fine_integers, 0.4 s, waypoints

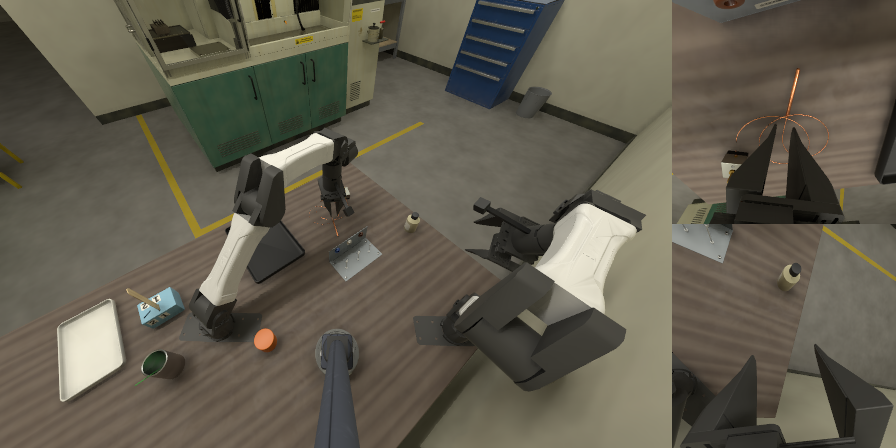R 245 -340 161, 48 15 -86, 84 -38 40, 75. L 415 15 42, 5 3 -100, -26 97 2, 20. Camera -86 1 638, 61 1 -80, 2 -100 0
24471,-34036,16117,23730,16525,7459,7500,41477,1509,4157,-3983,30580,422,1971

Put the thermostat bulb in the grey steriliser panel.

24482,-34029,16116,23721,16540,7466,7500,41300,2114,2008,-4213,30851,370,1971
